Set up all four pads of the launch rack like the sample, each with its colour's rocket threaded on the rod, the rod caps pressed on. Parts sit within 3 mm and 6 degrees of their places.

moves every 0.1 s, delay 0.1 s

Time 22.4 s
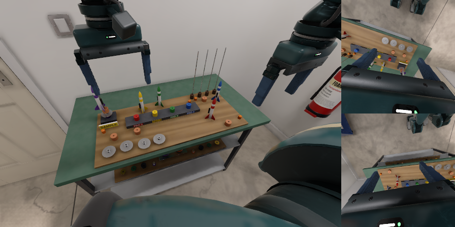C544 R562558320499600500408499460110e619520273 L468551321500600500409500459110e412507271 E476544

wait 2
L502500499500499498500
L505501498499496496500
L508502497498494493500e496501499
L510502496497491490500e494501498
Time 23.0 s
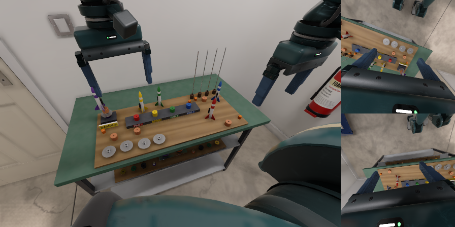C544 R562558320499600500408499460110e619520273 L470552320506600499411505454110e411508271 E476544

L513501494495488488500e492502497
L516499493493486485500e491503497
L520497492492483483500e489504496
L522495492490480481500e487505495
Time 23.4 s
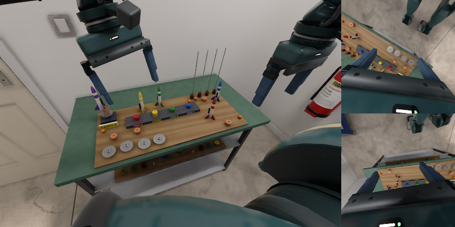C544 R562558320499600500408499460110e619520273 L477551317528596494425518436110e407509269 E476544

L523491492486477479500e486506494
L523485493483474476500e484507494
L522479496480472475500e482508492
L520474499475470474500e482508492
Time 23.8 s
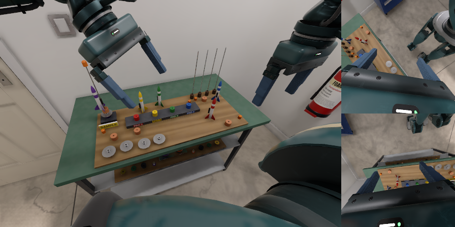C544 R562558320499600500408499460110e619520273 L487545315562578490462518409110e401511267 E476544

L517470503470468473500e482509491
L512465508466467472500e481509489
L505462514461466471500e480511488
L496461521456466469500e480511487
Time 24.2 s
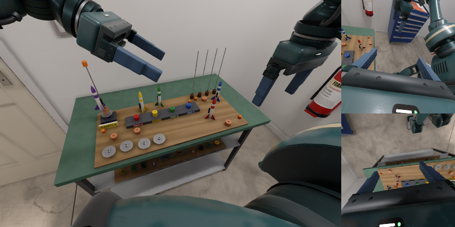C544 R562558320499600500408499460110e619520273 L492530318591541499511474404110e393515262 E476544

L486463528453467468500e480512486
L476467535449468466500e480512485
L466475539445469464500e481512484
L455486542443470462500e481513482
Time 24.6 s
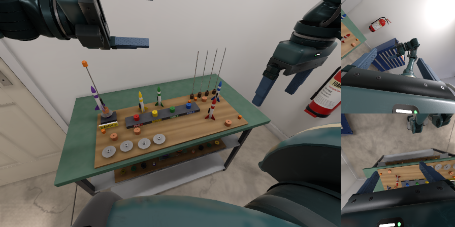C544 R562558320499600500408499460110e619520273 L482516332595502531514409460110e384520255 E476544

L447499541442471460500e481514481
L440514539440472458500
L436528533440473456500
L435542525442473455500
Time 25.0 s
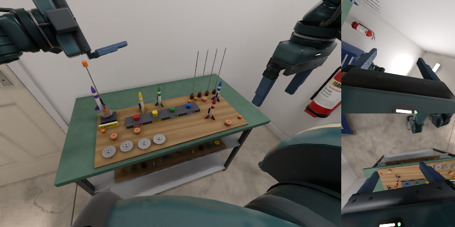C544 R562558320499600500408499460110e619520273 L453524350566497575445429545110e377525247 E476544

L433553514443471455500
L428561502445469455500
L423566488448466457500
L421567474451464460500
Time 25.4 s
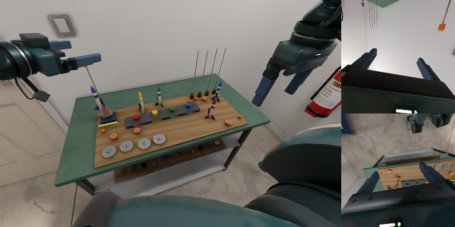C544 R562558320499600500408499460110e619520273 L425547350537527589407509535110e370532235 E476544

L424564459454464463500
L432559446457465465500
L446553437460468467500
L462545432462471469500
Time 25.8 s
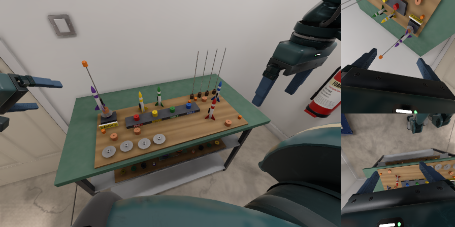C544 R562558320499600500408499460110e619520273 L396573328520566572428560465110e365537216 E476544

L475537429464474470500
L486528430467477471500
L495520433469480473500
L502512437472483475500
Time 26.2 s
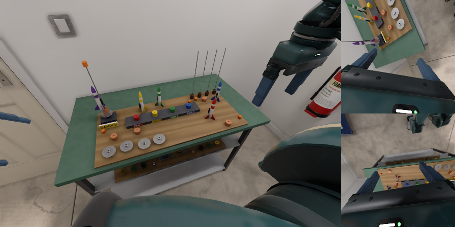C544 R562558320499600500408499460110e619520273 L389586297534584542476551417110e365541199 E476544

L506505442474486477500
L508500449477488479500
L508496456481491482500
L508494462484493484500
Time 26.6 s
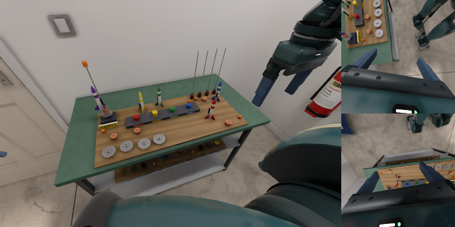C544 R562558320499600500408499460110e619520273 L393587274555581522506523403110e368543187 E476544

L508493468486495486500
L507493474488496489500
L505494481491497492500
L503495487494498494500
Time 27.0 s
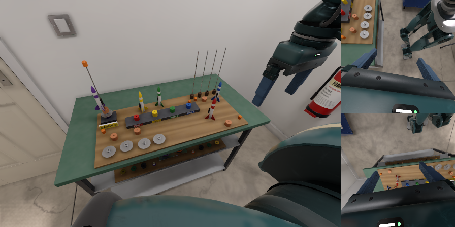C544 R562558320499600500408499460110e619520273 L396584262567573513515503401110e370544181 E476544

L502497492497499496500
hold
hold
hold
hold
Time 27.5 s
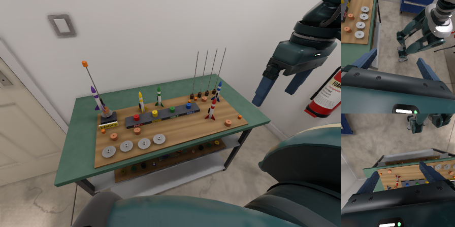C544 R562558320499600500408499460110e619520273 L396584260570571511516500401110e371544180 E476544

R498501499499501501500
R493503498498502504500
R488505497497503507500
R483506496496504510500
R478506494495507513500
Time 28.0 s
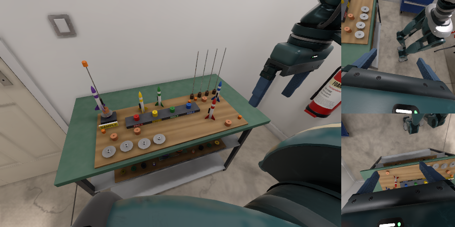C544 R558560319490599496407489464110e619522274 L396584260570571511516500401110e370544180 E476544

R473507492493509516500
R469505491490511518500
R465502491487513520500
R461499491485515522500
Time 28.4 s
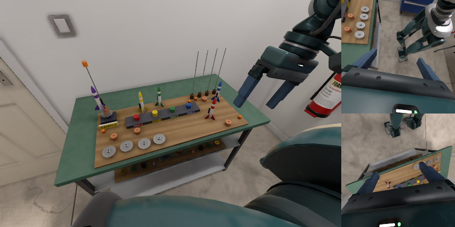C544 R544562316463592486410461483110e620525274 L396584260570571511516500401110e370544180 E476544

R458494492482518524500e502510501
R457488494478520525500e503513502
R457483498475523526500e502511501
R459478503470525525500e502513503
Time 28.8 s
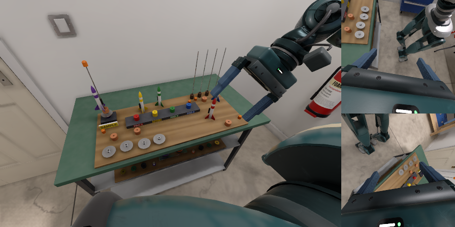C544 R528559313432570477427434518110e621529275 L396583260570571511516500401110e370544180 E476544

R463475510466527525500e501514504
R468475518461528524500e501513504
R474477527457529523500e500512505
R480483536453529521500e500513507
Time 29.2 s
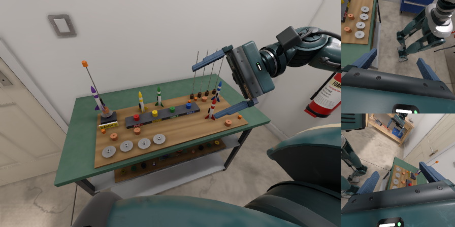C544 R513548319405528485471442576110e621535277 L396583260570571511516500401110e370544180 E476544

R487492543450530520500e499513507
R494503548449530518500e500512506
R501515550451530514500e499511507
R507525551455530510500e499509507
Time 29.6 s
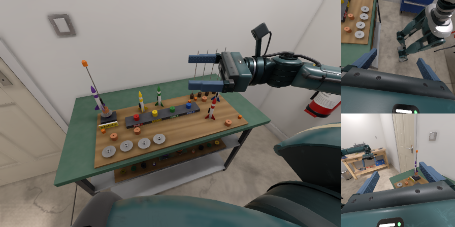C544 R508547338402501520520510598110e621540280 L396583260570571511516500401110e370544180 E476544

R513532549462530506500
R519535545469529501500
R524536539475527495500
R528537532479525490500e498503506
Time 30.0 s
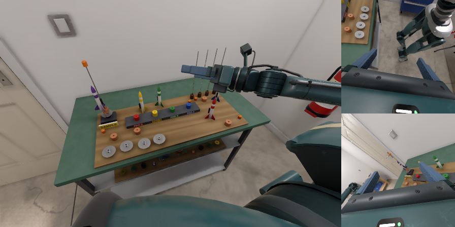C544 R514561358419515556553558562110e619543284 L396583260570571511516500401110e370544180 E476544

R530536524482521486500e498505506
R530533516484517483500e498504506 Le500501500
R531531508484514481500e498501506
R530530500484511481500e498500506
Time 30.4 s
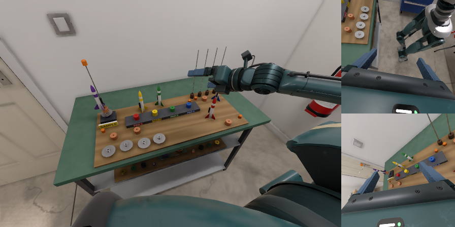C544 R527575367445547569579555526110e619543286 L396582260570571511516500401110e370544180 E476544

R528527492483507481500e498500505
R527524486482504481500e498500505
R525520482482502482500e498500505
R523517478482499484500e498500505
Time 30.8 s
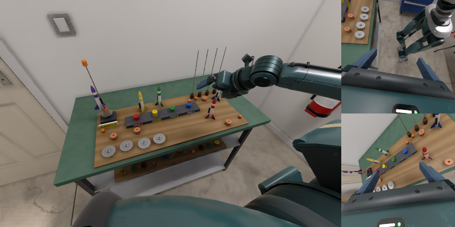C544 R539586363468576557594535506110e618544288 L396583260570571511516500401110e370544180 E476544

R520513475483497485500e498500505
R518510474483496486500
R516506474484495488500
R515503475485495490500
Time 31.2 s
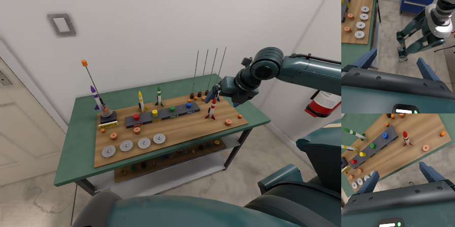C544 R547592352484593534599515504110e617543290 L396583260570571511516500401110e370544180 E476544

R513501477486495491500
R511500479487495492500
R509499482489495493500
R507498485491495495500
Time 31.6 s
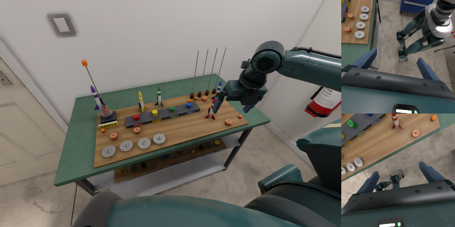C544 R552592343494599514599504510110e616543291 L396583260570571511516500401110e370544180 E476544

R506497488493496497500
R505498491495497497500
R503499495497499498500
hold
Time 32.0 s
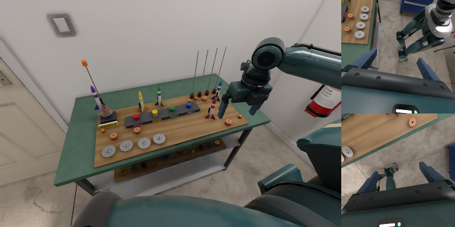C544 R555591338499600504599500516110e616543292 L396583260570571511516500401110e370544180 E476544

R500500500499500500500
hold
hold
hold
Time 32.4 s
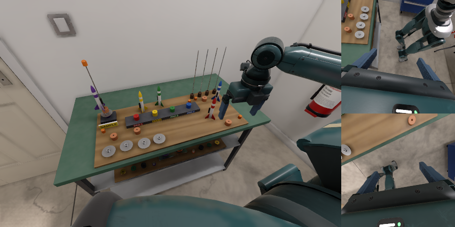C544 R555591338499600503599500516110e616543292 L396583260570571511516500401110e370544180 E476544

B504496499
B510490497
B516483495
B521478494
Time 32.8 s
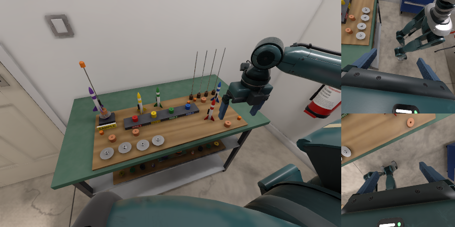C544 R555591338499600503599500516110e616543292 L396583260570571511516500401110e371544180 E476544

B526474493
B530470491
B533467490
B534465490
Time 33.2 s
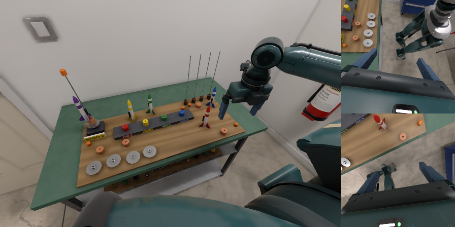C544 R555591338499600503599500516110e616543292 L396583260570571511516500401110e371544180 E476544

B534464490
B534465490
B532467491
B529470492
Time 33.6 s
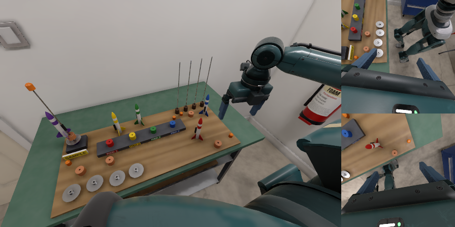C544 R555591338499600503599500516110e616543291 L396583260570571511516500401110e370544180 E476544

B525474492
B521478493
B516484495
B511490497
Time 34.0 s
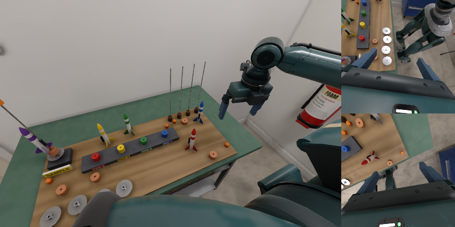C544 R555591337499600503599500516110e616543291 L396583260570571511516500401110e370544180 E476544

B505495499
hold
hold
hold
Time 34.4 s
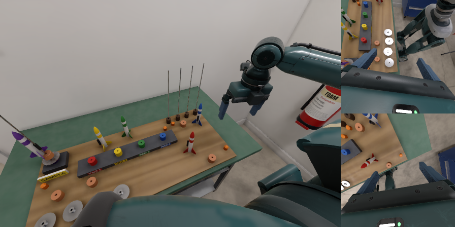C544 R555591338499600503599500516110e616543292 L396583260570571511516500401110e370544180 E476544

hold
hold
hold
E507497
E529489
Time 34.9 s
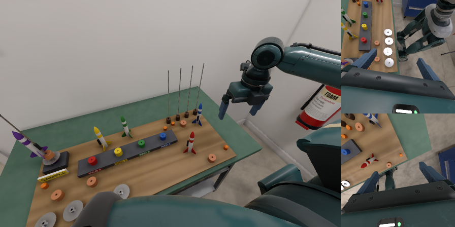C544 R555591337499600503599500515110e616543291 L396583261570571511515500401110e370544181 E477544

E558478
E580470
E582469
E561477
